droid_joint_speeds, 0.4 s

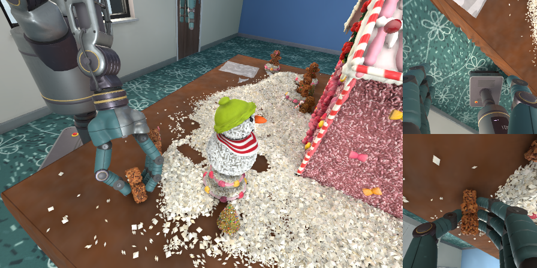R joints 26 39 -38 111 -35 -5 -36, 424 -808 815, 15 -40 -91, 93 37 -1, 33, tips 0 -31 231, 37 29 234, 0 30 234, -37 30 234. L joints -17 33 -25 91 -8 58 90, 715 266 1084, 0 0 -100, 0 -100 0, 202, tips 0 120 232, 37 -117 234, 0 -117 234, -37 -117 234. Torso joints 109. Camera 529 -1197 1307, 17 76 -62, 98 -17 6

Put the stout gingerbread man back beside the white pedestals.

[0.00, 0.00, 0.00, 0.00, 0.00, 0.00, 0.00, 0.92, 0.000, 0.007, -0.002, 0.000, -0.008, -0.001, 0.000, -0.007, -0.002, 0.000, -0.009, -0.002, 0.00, 0.00, 0.00, 0.00, 0.00, 0.00, 0.00, 0.00, 0.000, 0.000, 0.000, 0.000, 0.000, 0.000, 0.000, 0.000, 0.000, 0.000, 0.000, 0.000, 0.000]
